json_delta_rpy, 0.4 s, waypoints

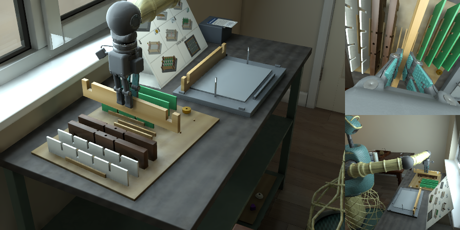R 827 221 134, 1 0 -100, -38 -93 -1, 12. Camera 450 1269 754, 20 -83 -52, -97 -23 0

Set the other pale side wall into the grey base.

{"arm": {"position": {"x": -109.5, "y": -118.3, "z": 22.0}, "rotation": {"roll": -0.3, "pitch": 0.5, "yaw": -28.2}, "grip": 0.00}}
